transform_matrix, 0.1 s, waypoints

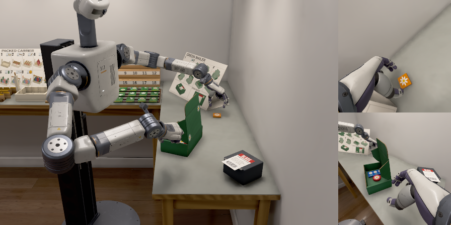R 440 -85 945, -28 50 -82, 74 66 14, 43, tips 15 18 124, 24 76 125, 7 76 125, -10 40 67, -22 39 59. L 539 512 873, 0 0 -100, -99 -17 0, 63, tips 15 -8 124, 24 -86 126, 6 -86 125, -10 -40 66, -22 -39 59. Base. Camera 823 -1222 1594, -29 87 -40, 95 31 0
right matrix: -0.611 0.740 -0.280 0.440 0.569 0.657 0.495 -0.085 0.550 0.144 -0.822 0.945; gripper: 0.043; thumb: 0.015 0.018 0.124; index: 0.024 0.076 0.125; middle: 0.007 0.076 0.125; ring: -0.010 0.040 0.067; little: -0.022 0.039 0.059
left matrix: 0.168 -0.986 0.001 0.539 -0.986 -0.168 0.004 0.512 -0.004 -0.002 -1.000 0.873; gripper: 0.063; thumb: 0.015 -0.008 0.124; index: 0.024 -0.086 0.126; middle: 0.006 -0.086 0.125; ring: -0.010 -0.040 0.066; little: -0.022 -0.039 0.059
base: 0.000 0.000 0.000

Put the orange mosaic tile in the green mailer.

right matrix: -0.615 0.739 -0.275 0.440 0.570 0.657 0.493 -0.085 0.545 0.147 -0.826 0.945; gripper: 0.044; index: 0.024 0.077 0.125; ring: -0.010 0.040 0.066; little: -0.021 0.039 0.060
left matrix: 0.167 -0.986 0.002 0.539 -0.986 -0.167 0.005 0.512 -0.005 -0.003 -1.000 0.843; gripper: 0.061; index: 0.024 -0.085 0.126; ring: -0.010 -0.040 0.065; little: -0.021 -0.039 0.059
